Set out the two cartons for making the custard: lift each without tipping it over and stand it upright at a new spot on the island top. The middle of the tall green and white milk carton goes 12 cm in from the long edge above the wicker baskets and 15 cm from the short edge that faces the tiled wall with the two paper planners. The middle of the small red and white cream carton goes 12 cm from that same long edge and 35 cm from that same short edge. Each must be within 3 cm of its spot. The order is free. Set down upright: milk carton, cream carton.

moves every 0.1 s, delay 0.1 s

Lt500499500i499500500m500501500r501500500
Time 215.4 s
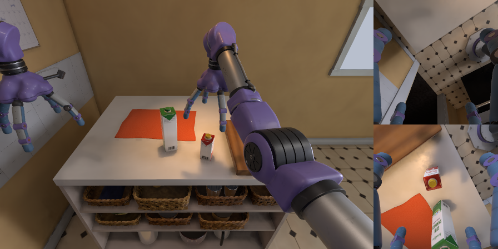C534 R525591406500600500402500479195t500390679i609500679m500609679r391500679 L379584373500600500598500521196t500610679i610500679m500390679r390500679

R508500502500501500500 L497506499502501497500t500488500i488500500m500512500r512500500
R521499505501502499500 L492515496504502493500i488500500m500512500r512500500
R531498506501504498500 L491521496506503490500t500490500i489500500m500511500r511500500
R535498507501505498500 L495524499507504489500t500494500i489500500m500511500r511500500
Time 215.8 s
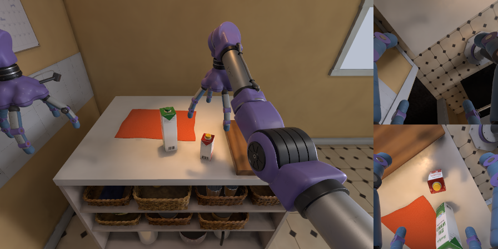C534 R531590407501600501402501482195t500390679i609500679m500609679r391500679 L377588372507600504598493518177t500598679i598500679m500402679r402500679

R539498507501505498500 L499524502508505489500t500495500i496500500m500504500r504500500
R540498506501504498500 L504523506508505489500t500495500i496500500m500504500r504500500
R540497505501504497500 L509522508509505488500t500499500i499500500m500501500r501500500
R543497505501505497500 L514520511510506488500t500497501i487500501m500513501r513500501
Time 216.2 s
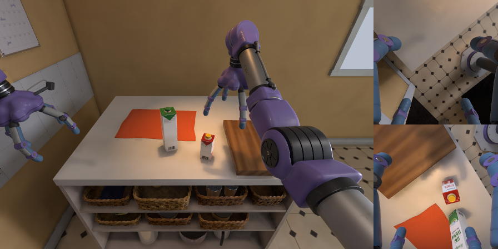C534 R548589410504600502401504488195t500390679i609500679m500609679r391500679 L378598374524596515596474509163t500591679i591500679m500409679r409500679

R547496504501506497500 L519520516511507487500t500499500i497500500m500503500r503500500
R546496503501506497500 L520517517510506489500t500497500i497500500m500503500r503500500
R539497501501505498500 L518512514508504491500t500486500i484500500m500516500r516500500
R531498500501504498500 L516507513507503492500t500498499i503500499m500497499r497500499
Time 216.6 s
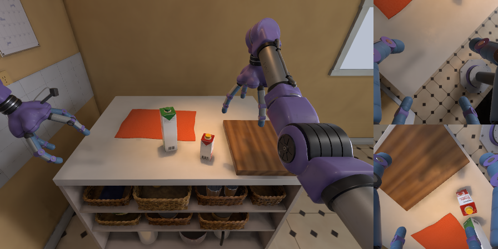C534 R567588411508600503400508497195t500390679i609500679m500609679r391500679 L387605380542587525590457495154t500589680i585500679m500415679r415500679

R529498500501503498500 L516506514507504492500i506500499m500494499r494500499
R529498500501503498500 L521507519508505491500
R525498499501503498500 L527507523509506490500
R515499499 L534506529511506488500t500501500
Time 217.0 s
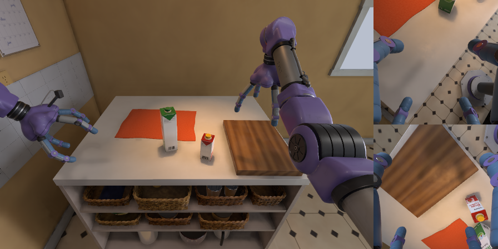C534 R580587411511599504401510502195t500390679i609500679m500609679r391500679 L394608386554579531584448485155t500587679i587500679m500413679r413500679

R504500500 L539506534513506486500
L543505536514507485500
L546505538515507485500
L551504540516508484500
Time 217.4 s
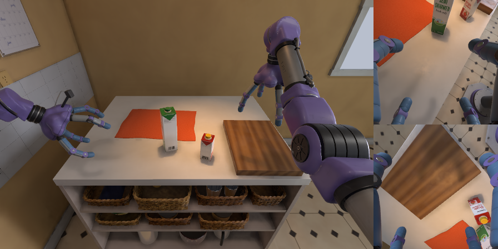C534 R582587411511599504401511503195t500390679i609500679m500609679r391500679 L407608395568565534573438471156t500588679i588500679m500412679r412500679

L555504541516508484500
L557503541516508483500
L557503538515509483500
L559502535516511481500
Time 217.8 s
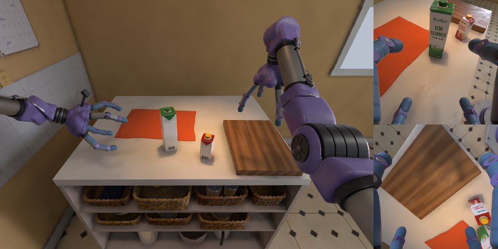C534 R582587411511599504401511503195t500390679i609500679m500609679r391500679 L423609406579551536562433458156t500588679i588500679m500412679r412500679

L571502540518514477500
L584504546519516475500
L592505549521518473500
L593505549521518472500
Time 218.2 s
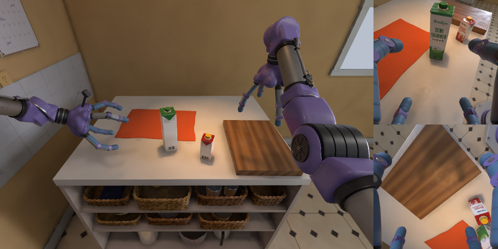C534 R582587411511599504401511503195t500390679i609500679m500609679r391500679 L423609406579550537562433458156t500588679i588500679m500412679r412500679

hold
hold
hold
L500500500500500500500
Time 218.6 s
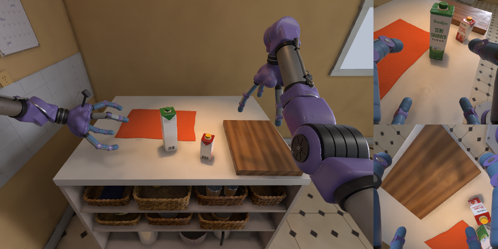C534 R582587411511599504401511503195t500390679i609500679m500609679r391500679 L423609406579550537562433458156t500588679i588500679m500412679r412500679

hold
hold
hold
hold
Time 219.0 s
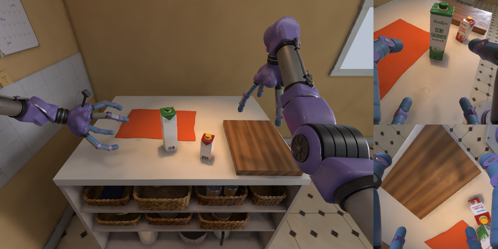C534 R582587411511599504401511503195t500390679i609500679m500609679r391500679 L423609406579550537562433458156t500588679i588500679m500412679r412500679

hold
L499499500
L498498500
L496497499501500500500
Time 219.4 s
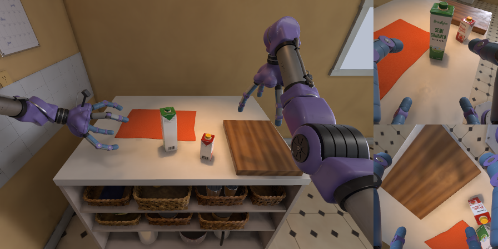C534 R582587411511599504401511503195t500390679i609500679m500609679r391500679 L423609406579550537562433458156t500588679i588500679m500412679r412500679

L494495499
L492493499501500499500
L490491498502500499500
L488490498502500499500
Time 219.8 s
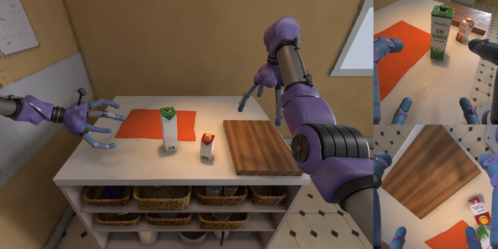C534 R582587411511599504401511503195t500390679i609500679m500609679r391500679 L420606406579549538561434457156t500588679i588500679m500412679r412500679

L486489497502500499500
L485488497502501499500
L483488495503501498500
L482488495503500498500
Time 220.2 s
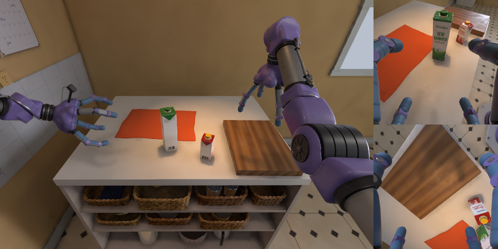C534 R582587411511599504401511503195t500390679i609500679m500609679r391500679 L414601405580546539560434454156t500588679i588500679m500412679r412500679

L481488494503500498500
L480488493503500499500
L479489492503500499500
L479490492503501498500
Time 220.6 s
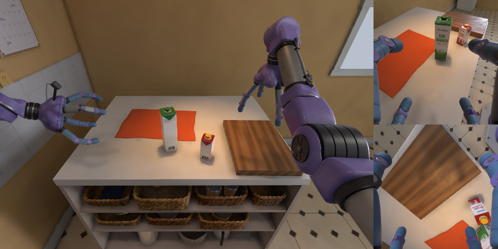C534 R582587411511599504401511503195t500390679i609500679m500609679r391500679 L406596402581542541559436451156t500588679i588500679m500412679r412500679

L479491492503501498500
L480493491503500498500
L480495490503500498500
L481497490503500498500
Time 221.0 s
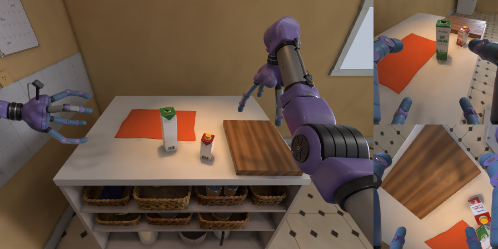C534 R582587411511599504401511503195t500390679i609500679m500609679r391500679 L397592398582538543557436448156t500588679i588500679m500412679r412500679

L482499491502501498500
L484502491502501498500
L486504492502500498500
L488506492502500498500
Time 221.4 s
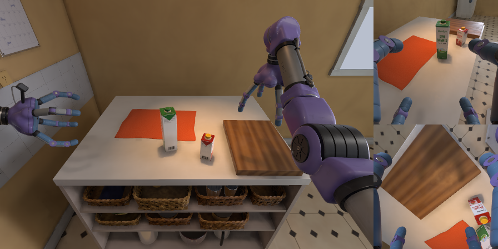C534 R582587411511599504401511503195t500390679i609500679m500609679r391500679 L389592394583534544555437445156t500588679i588500679m500412679r412500679

L490508493502501498500
L493510495502501497500
L496511497
L499512499501501498500
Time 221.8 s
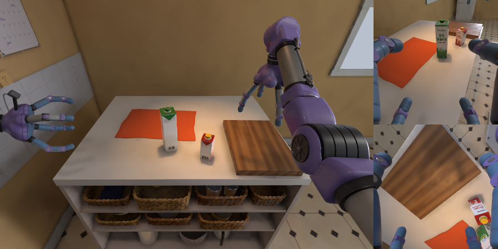C534 R582587411511599504401511503195t500390679i609500679m500609679r391500679 L385596392585530544552437443156t500588679i588500679m500412679r412500679

L502513501501501498500
L505514503501501498500
L507514505501502498500
L510514508500503497500
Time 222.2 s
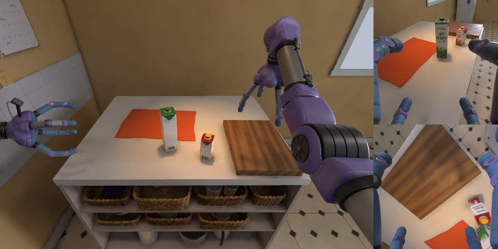C534 R582587411511599504401511503195t500390679i609500679m500609679r391500679 L386600392585528545551436442156t500588679i588500679m500412679r412500679

L514514511500505497500
L516515514501507497500
L522517518501508496500
L533522523501509495500
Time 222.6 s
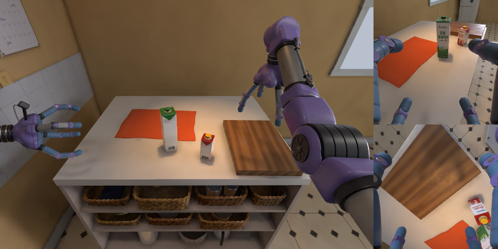C534 R582587411511599504401511503195t500390679i609500679m500609679r391500679 L389603393584527547552436444156t500588679i588500679m500412679r412500679

L544525529501510495500
L555528534500511494500
L566530540500512494500
L578532546500513493500
